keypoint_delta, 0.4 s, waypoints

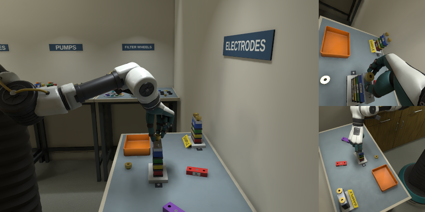R -9 294 712, 0 100 -1, 51 0 86, 27, tips 15 25 124, 24 67 126, 6 66 125, -10 43 56, -22 42 51. Base. Camera 432, 0 26 97, 100 0 0

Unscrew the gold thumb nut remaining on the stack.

R500499500482500530514500475t500500500i500500500m500500500r500500500l500500500 B500501500
